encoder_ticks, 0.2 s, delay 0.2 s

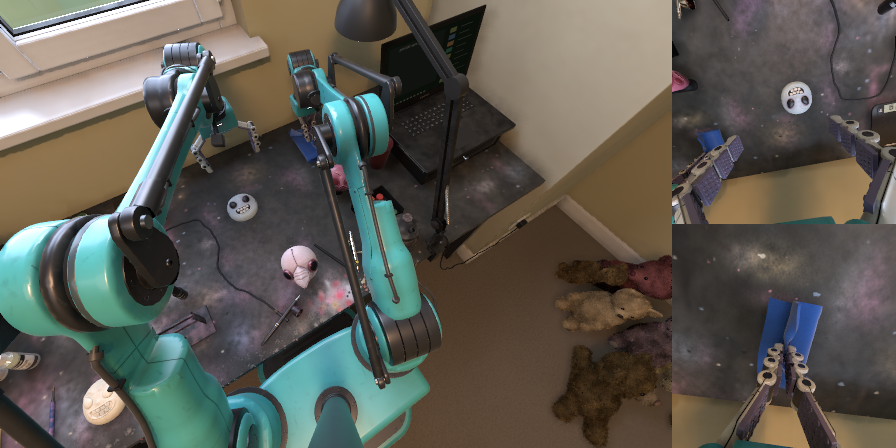R joints 14 56 114 0 90 -10, 704 -344 53, 0 0 -100, 6 100 0, 4. L joints -24 33 103 0 90 24, 590 -70 210, 0 0 -100, 0 100 0, 116. Torso joints 50. Camera 30 -36 787, 40 -25 -88, -53 -85 0
2205,2682,3347,2048,3070,1932,4,1776,2419,3225,2047,3071,2320,116,50

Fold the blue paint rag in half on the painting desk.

2218,2707,3366,2048,3070,1919,26,1776,2419,3225,2047,3071,2320,116,50
